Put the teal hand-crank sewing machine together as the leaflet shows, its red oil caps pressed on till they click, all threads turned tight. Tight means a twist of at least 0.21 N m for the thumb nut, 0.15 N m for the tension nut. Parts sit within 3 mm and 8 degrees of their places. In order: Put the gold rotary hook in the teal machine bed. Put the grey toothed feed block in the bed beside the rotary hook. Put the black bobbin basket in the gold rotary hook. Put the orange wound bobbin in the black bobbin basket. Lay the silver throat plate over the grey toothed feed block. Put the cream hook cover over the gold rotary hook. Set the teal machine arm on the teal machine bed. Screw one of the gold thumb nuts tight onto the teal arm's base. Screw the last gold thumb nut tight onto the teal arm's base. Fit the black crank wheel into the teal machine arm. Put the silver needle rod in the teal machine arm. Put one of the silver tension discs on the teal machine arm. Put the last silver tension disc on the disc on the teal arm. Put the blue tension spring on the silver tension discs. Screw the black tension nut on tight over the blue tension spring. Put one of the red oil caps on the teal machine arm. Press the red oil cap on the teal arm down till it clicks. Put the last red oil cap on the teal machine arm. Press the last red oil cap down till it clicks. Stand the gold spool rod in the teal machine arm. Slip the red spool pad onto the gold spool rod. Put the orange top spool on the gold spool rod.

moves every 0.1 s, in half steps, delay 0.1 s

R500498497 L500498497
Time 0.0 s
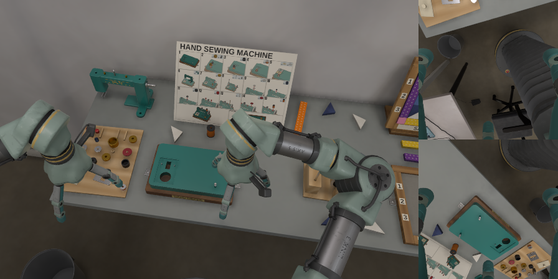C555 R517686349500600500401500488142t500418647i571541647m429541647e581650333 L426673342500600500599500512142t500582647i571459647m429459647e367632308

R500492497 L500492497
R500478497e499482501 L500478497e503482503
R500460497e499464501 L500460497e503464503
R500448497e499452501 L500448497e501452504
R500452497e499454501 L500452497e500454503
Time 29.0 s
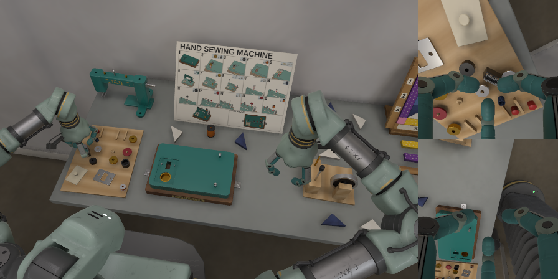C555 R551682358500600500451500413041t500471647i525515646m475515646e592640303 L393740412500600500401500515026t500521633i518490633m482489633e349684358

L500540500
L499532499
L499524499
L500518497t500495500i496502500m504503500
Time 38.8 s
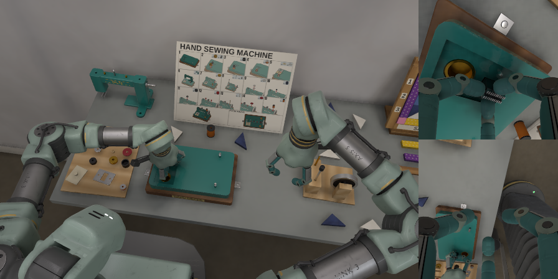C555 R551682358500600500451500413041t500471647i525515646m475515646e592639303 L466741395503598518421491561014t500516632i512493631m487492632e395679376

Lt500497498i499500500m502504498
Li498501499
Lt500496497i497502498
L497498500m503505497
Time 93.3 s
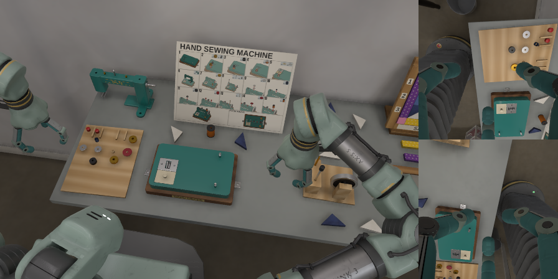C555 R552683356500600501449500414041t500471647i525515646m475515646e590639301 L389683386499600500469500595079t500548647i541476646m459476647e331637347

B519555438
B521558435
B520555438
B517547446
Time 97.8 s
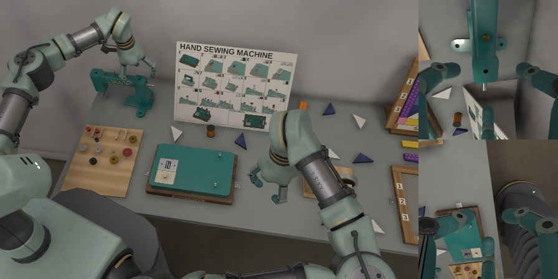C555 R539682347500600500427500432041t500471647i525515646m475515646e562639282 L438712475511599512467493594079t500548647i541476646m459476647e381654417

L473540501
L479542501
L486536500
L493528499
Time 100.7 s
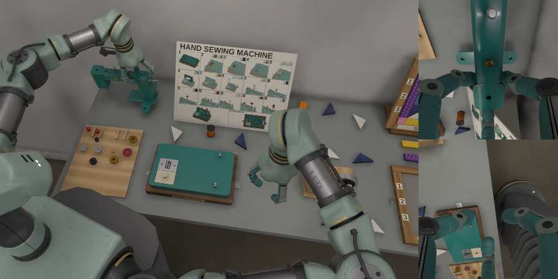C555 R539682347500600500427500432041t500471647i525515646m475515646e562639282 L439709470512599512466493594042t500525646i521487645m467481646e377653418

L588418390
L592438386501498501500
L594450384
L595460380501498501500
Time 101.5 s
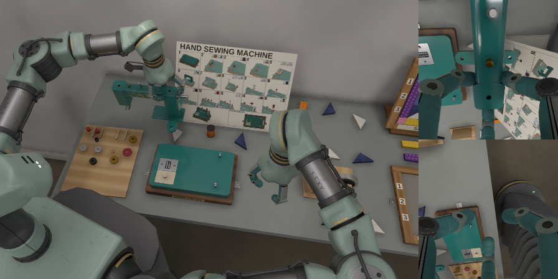C555 R539682347500600500427500432041t500471647i525515646m475515646e562639282 L468695435511599512464493593042t500525646i521487645m467481646e390643415

L597490379500498503500
L595494380
L594496379
L594500379503498503500
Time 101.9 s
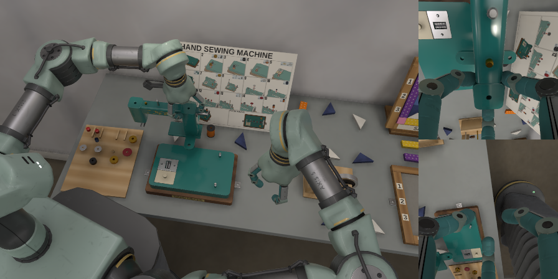C555 R539682347500600500427500432041t500471647i525515646m475515646e562639282 L484695416511599512463493593042t500525646i521487645m467481646e405642411

L591504381
L584508391
L572510405t500472485i467519476m539522478
L554508429
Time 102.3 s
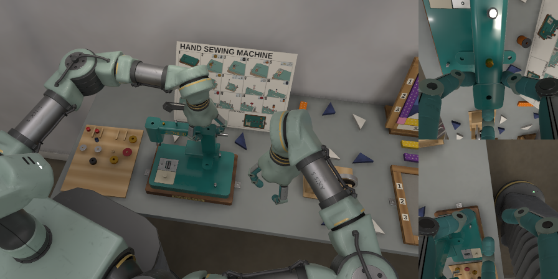C555 R539682347500600500427500432041t500471647i525515646m475515646e562639282 L499697399510599513463492592042t500525646i521487645m467481646e421642404

L534506449
L516500473
hold
L497492494
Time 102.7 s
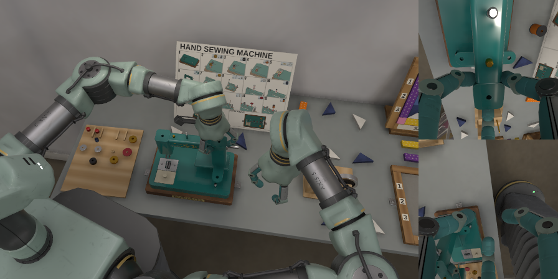C555 R539682347500600500427500432041t500471647i525515646m475515646e562639282 L505699391510599513463492592042t500525646i521487645m467481646e430644399

hold
hold
hold
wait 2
L493488499
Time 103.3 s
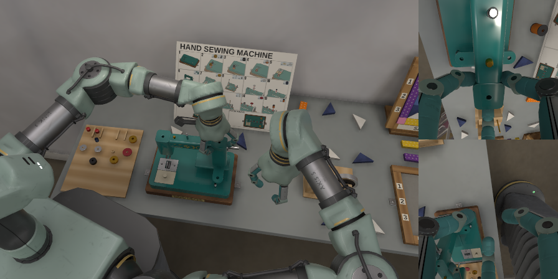C555 R539682347500600500427500432041t500471647i525515646m475515646e562639282 L505699391510599513463492592042t500525646i521487645m467481646e430644398

L492488497
hold
hold
Li467518476m539523477
hold
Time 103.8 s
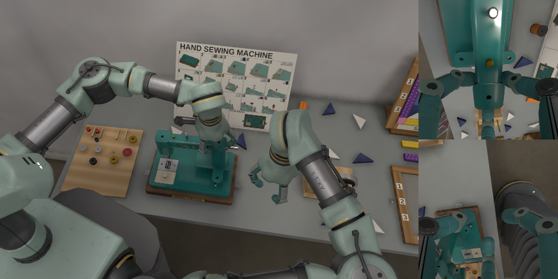C555 R539682347500600500427500432041t500471647i525515646m475515646e562639282 L505699391510599513463492592042t500525646i520487645m467481646e430644399

hold
L496490499499500504500
L496490499497500506500
L497492497491500508500
L497494497489500508500
L497494497489502508500
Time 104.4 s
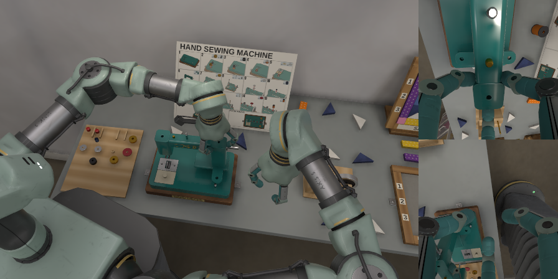C555 R539682347500600500427500432041t500471647i525515646m475515646e562639282 L505699391509599511463493592042t500525646i520487645m467481646e430644398

L497494497490502507500
hold
hold
hold
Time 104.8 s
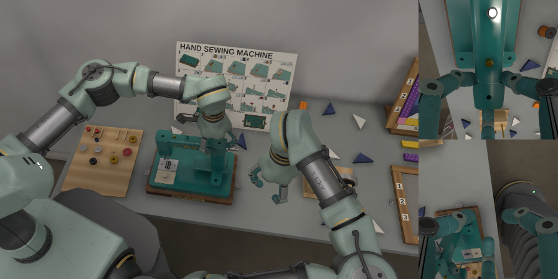C555 R539682347500600500427500432041t500471647i525515646m475515646e562639282 L505700391506600505464498593042t500525646i520487645m467481646e431645397

hold
L494494497
L494498497
L494502497500500503500
L494502497
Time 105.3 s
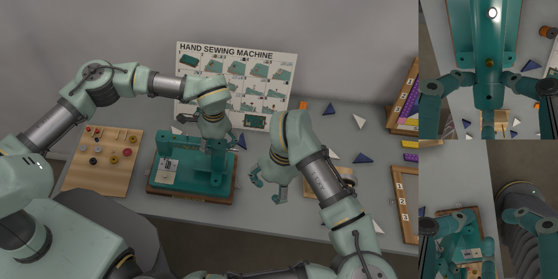C555 R539682347500600500427500432041t500471647i525515646m475515646e562639282 L505701391506600504464498593042t500525646i520487645m467481646e432645397

L494502497
L494500497
Lt500473486i466517476m539522476
hold
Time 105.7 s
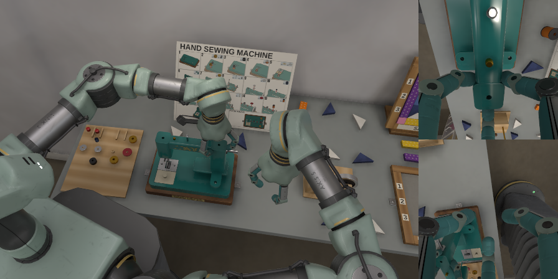C555 R539682347500600500427500432041t500471647i525515646m475515646e562639282 L505703390506600504464498593042t500525646i520487645m467481646e431646398

hold
hold
L494496497
L496504499
L496512499
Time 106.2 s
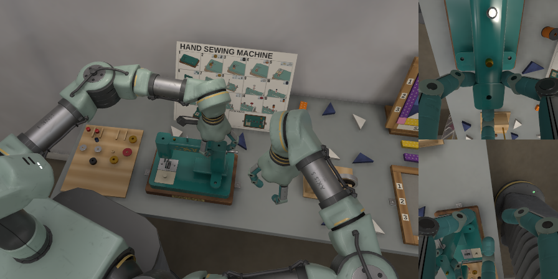C555 R539682347500600500427500432041t500471647i525515646m475515646e562639282 L505703390506600504464498593042t500525646i520486645m467481646e431647398

L496514499
L494512497
L496514496500500500500t500479491i473514484m532518484
L494508497t500493498i490505496m512506497
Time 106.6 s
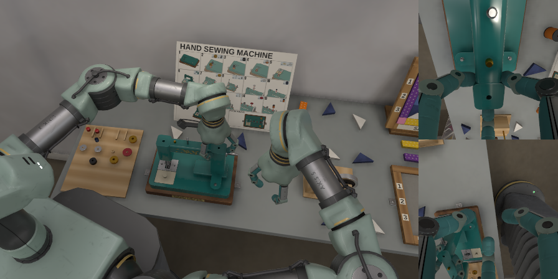C555 R539682347500600500427500432041t500471647i525515646m475515646e562639282 L505707391506600504464498593042t500525646i520486646m467481646e432649398

Lt500501500i501500500m499500500
Lt500502500i502499500m498499500
Lt500503500i503498500m497498500
Lt500503500i503498500m498499500
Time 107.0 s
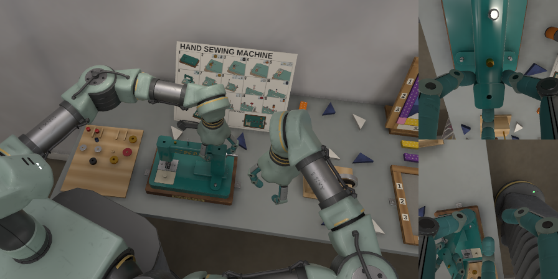C555 R539682347500600500427500432041t500471647i525515646m475515646e562639282 L505708390506600504464499593048t500528647i522486646m464479646e431650398

L496500499t500516500i514493501m490494500
Lt500521500i517491501m484491500
Lt500516500i515492500m488493500
Lm496498500
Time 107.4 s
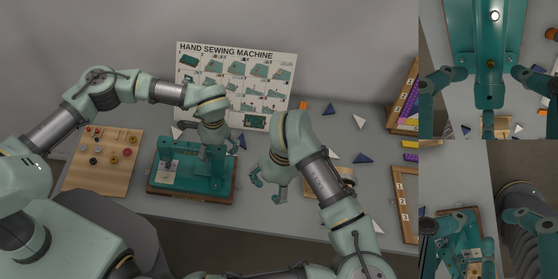C555 R539682347500600500427500432041t500471647i525515646m475515646e562639282 L505708390506600504464498593077t500545647i535479647m453473647e432650398

Li504498500m503502500
Lm506504500
Lm507504500
Li501500500
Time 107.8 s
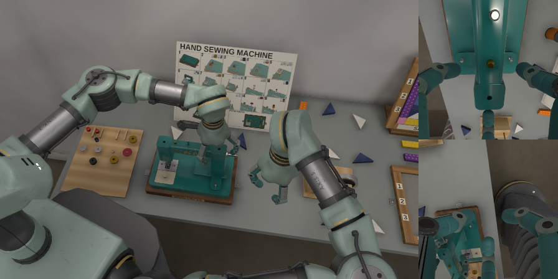C555 R539682347500600500427500432041t500471647i525515646m475515646e562639282 L505708390506600504464498593083t500548647i541476647m454474647e432650398

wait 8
L496496499
L496488499
L496478499t500496500i497502500m504502500
L496466499t500488500i490506500m510506500
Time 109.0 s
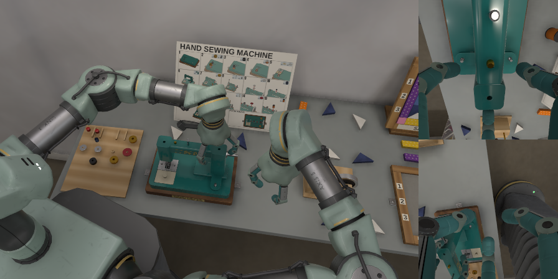C555 R539682347500600500427500432041t500471647i525515646m475515646e562639282 L505708390506600504464498593080t500548647i542476647m458476647e432650398

L493458499t500488500i490506500m510506500
L480454503500502500500t500488500i490506500m510506500
L460452508500506500500t500496500i493504500m507504500
L429452517501518501500t500491498i489507497m511506497
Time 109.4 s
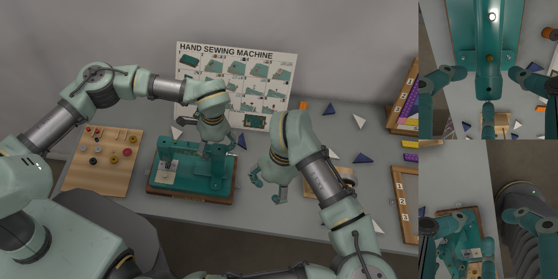C555 R539682347500600500427500432041t500471647i525515646m475515646e562639282 L505703391506600504464498593058t500536647i532481647m467481647e431646398

L402450524501528501500t500496500i497502500m503501500e419472546
L378452531501538501500t500493499i493504498m507504498
L366456535500544503500t500483494i480511491m520511491
L358462536500546503500t500497499i495503499m504503499
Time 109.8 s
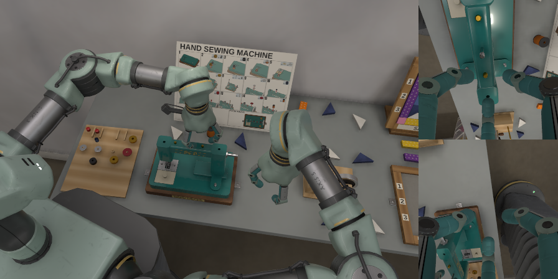C555 R539682347500600500427500432041t500471647i525515646m475515646e562639282 L492695394506600504475497597042t500529646i525485646m475485646e419642405

L356466536501546504500t500504501i504498502m496498502
L353468536501546504500t500510504
L353470536501546504500
L351472538499546504500
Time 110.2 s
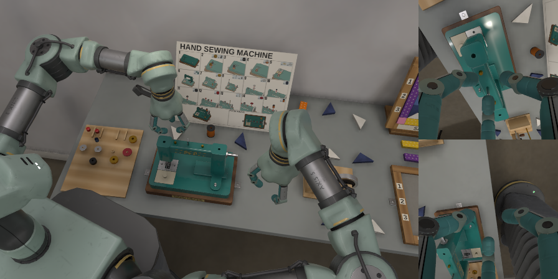C555 R539682347500600500427500432041t500471647i525515646m475515646e562639282 L471690400505600504500496600036t500527646i522487645m478487645e399637412

L353474536499546504500
L351476538499546504500
L353478536500546503500
L351480538501548504500
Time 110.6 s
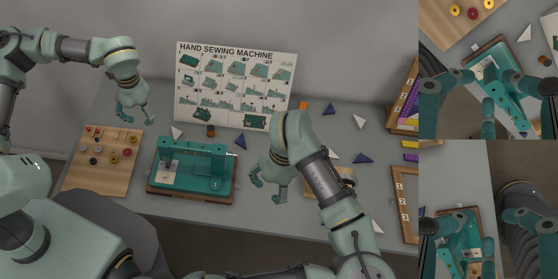C555 R539682347500600500427500432041t500471647i525515646m475515646e562639282 L448686406504600502525497597041t500529647i524486646m475486646e376634414

L353482536501548504500
L353484536500548506500
L353486536499546504500
L353488536499546504500
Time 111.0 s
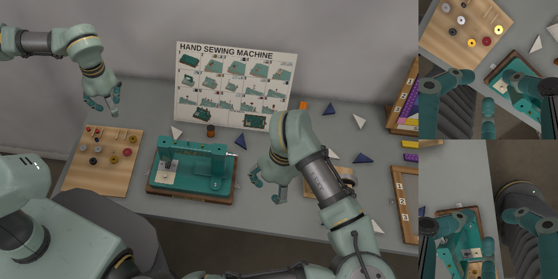C555 R539682347500600500427500432041t500471647i525515646m475515646e562639282 L425683413503600502549497587041t500529647i524486646m475486646e353632411

L356490536499546504500
L367494534499540504500
L385500529499534504500
L414504521500522503500
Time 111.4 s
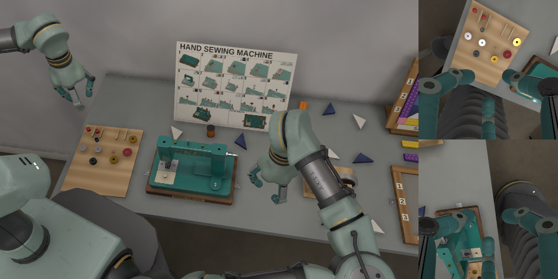C555 R539682347500600500427500432041t500471647i525515646m475515646e562639282 L403682419501600500568499573041t500529647i524486646m475486646e334633403

L441506514
L467504507501506501500
hold
hold
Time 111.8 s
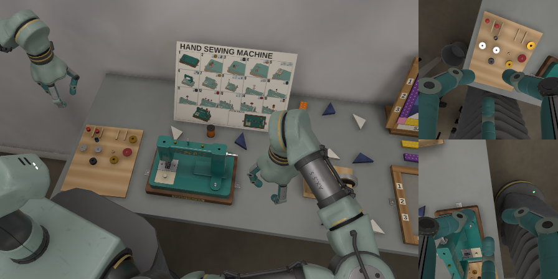C555 R539682347500600500427500432041t500471647i525515646m475515646e562639282 L391683422501600500575500566041t500529647i524486646m475486646e325635399

hold
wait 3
L501498499
L503498497
hold
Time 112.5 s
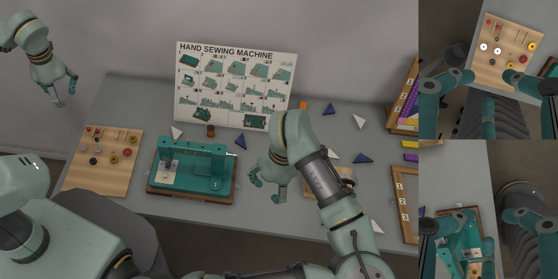C555 R539682347500600500427500432041t500471647i525515646m475515646e562639282 L391683422500600501575500566041t500529647i524486646m475486646e325635399

hold
hold
hold
R492494503
R482490513
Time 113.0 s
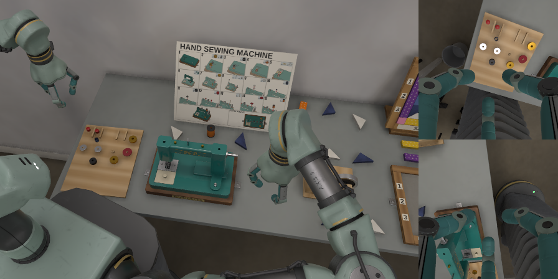C555 R539682347500600500427500432041t500471647i525515646m475515646e562639282 L391683422500600501575500566041t500529647i524486646m475486646e325635399

R465488532500496500500
R449490551501492501500
R429494573501486501500
R415498590503482503500
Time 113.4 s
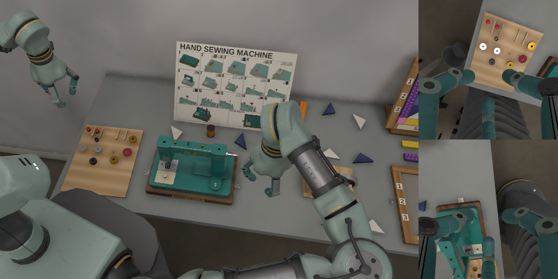C555 R533681354500600500429500430041t500471647i525515646m475515646e560638291 L391683422500600501575500566041t500529647i524486646m475486646e325635399

R404504602503480503500
R399508606503478503500
R399512606504478504500
R398516604504476504500
